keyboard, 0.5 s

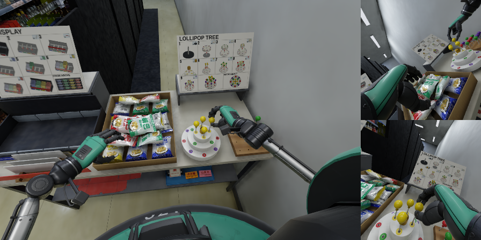R 139 493 403, -39 85 34, -4 -38 92, 19, tips 15 31 124, 24 65 125, 6 65 124, -11 43 56, -22 42 51. L -237 489 268, 26 82 50, -40 57 -72, 64, tips 15 -7 124, 21 -86 125, 4 -86 125, -12 -87 121, -27 -89 109. Base. Camera 676, 0 77 63, 100 0 0

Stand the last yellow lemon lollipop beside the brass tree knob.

R> f6 x15 L> x1
